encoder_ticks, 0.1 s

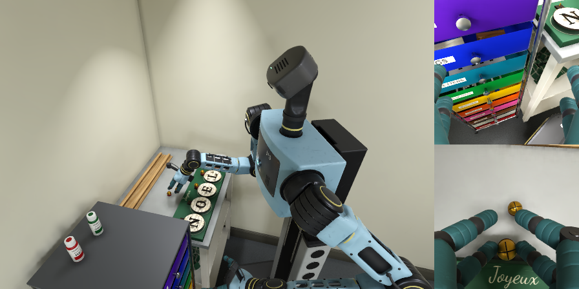R joints -12 6 4 118 -2 -78 107, 445 -310 76, 47 -16 -87, -32 -95 0, 16, tips 19 -16 131, 19 16 131, -19 17 131, -19 -17 131. L joints -59 27 8 135 75 -31 24, 296 180 112, 63 -58 -52, -68 -74 -1, 112, tips 19 66 131, 19 -66 131, -19 -66 131, -19 66 131. Torso joints 792. Base. Camera 362 591 939, -12 -81 -57, -99 14 0
1913,2113,2096,3392,2021,1162,3268,16,19,-16,131,19,16,131,-19,17,131,-19,-17,131,1373,2350,2143,3579,2901,1694,2320,112,19,66,131,19,-66,131,-19,-66,131,-19,66,131,792,0,0,2048

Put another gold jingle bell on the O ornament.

1824,2082,2021,3491,1948,1144,3311,16,19,-16,131,19,16,131,-19,12,129,-19,-12,130,1373,2349,2142,3579,2901,1695,2319,112,19,66,131,19,-66,131,-19,-66,131,-19,66,131,793,0,0,2048
